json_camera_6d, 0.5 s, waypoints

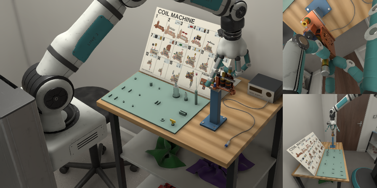R 317 -70 1617, 10 81 57, 76 31 -57, 11, tips 0 -14 131, 99 -32 141, 7 11 132, -7 11 132, -100 -32 140. Base. Camera 1162, -6 -80 -59
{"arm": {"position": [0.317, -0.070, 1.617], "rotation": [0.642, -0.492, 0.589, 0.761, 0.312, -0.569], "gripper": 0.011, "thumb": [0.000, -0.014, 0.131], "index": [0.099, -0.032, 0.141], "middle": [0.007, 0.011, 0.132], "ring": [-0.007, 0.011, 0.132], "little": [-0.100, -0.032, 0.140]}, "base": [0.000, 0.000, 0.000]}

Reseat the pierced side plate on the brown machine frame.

{"arm": {"position": [0.316, -0.066, 1.621], "rotation": [0.642, -0.490, 0.590, 0.761, 0.312, -0.569], "gripper": 0.000, "thumb": [0.000, -0.001, 0.123], "index": [0.100, -0.033, 0.139], "middle": [0.001, -0.002, 0.121], "ring": [-0.001, 0.000, 0.123], "little": [-0.100, -0.032, 0.140]}, "base": [0.000, 0.000, 0.000]}
